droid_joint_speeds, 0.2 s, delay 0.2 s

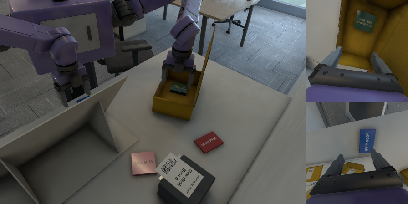R joints 136 31 59 135 -41 -74 92, 308 -74 92, 0 -1 -100, -26 97 -1, 81. L joints 142 61 42 118 -41 -97 30, 438 282 115, -1 1 -100, 70 72 0, 90. Torso joints 648. Base. Camera 890 -142 596, -59 41 -70, 53 84 5

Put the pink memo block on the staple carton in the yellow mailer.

[-0.07, -0.16, -0.07, -0.02, -0.16, 0.16, 0.18, 0.13, -0.38, -0.97, 0.19, -0.88, 0.34, 0.19, 0.22, 0.04, 0.001, 0.000, 0.000, 0.00]
